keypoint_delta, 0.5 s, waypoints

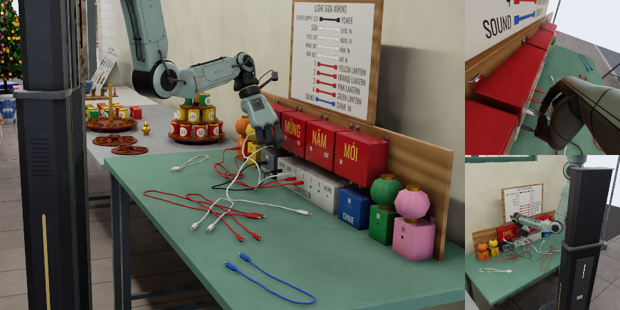R 130 419 1857, 23 95 23, 26 17 -95, 0, tips 22 43 129, 27 65 131, 8 54 75, -14 52 67. Base. Camera 546, 0 23 97, 100 -2 0

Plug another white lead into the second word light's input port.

R507500504501499504503501496t503509496i500490493m500500500r500500499 B500500500
